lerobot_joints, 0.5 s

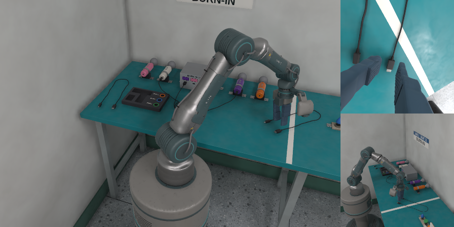R joints 14 29 97 -14 55 -164, 558 -185 840, -7 -19 -98, -37 -91 20, 32. Torso joints 16. Base. Camera -568 -590 1724, 55 57 -61, 71 -70 -1
{"j1.pos": 14.2, "j2.pos": 29.5, "j3.pos": 97.0, "j4.pos": -14.3, "j5.pos": 55.4, "j6.pos": -163.8, "grip.pos": 36, "t1.pos": 15.9, "forward.pos": 0.0, "left.pos": 0.0, "turn_left.pos": 0.0}

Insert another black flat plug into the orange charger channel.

{"j1.pos": 14.6, "j2.pos": 32.5, "j3.pos": 98.8, "j4.pos": -15.2, "j5.pos": 50.6, "j6.pos": -162.7, "grip.pos": 26, "t1.pos": 15.9, "forward.pos": 0.1, "left.pos": 0.1, "turn_left.pos": 0.0}
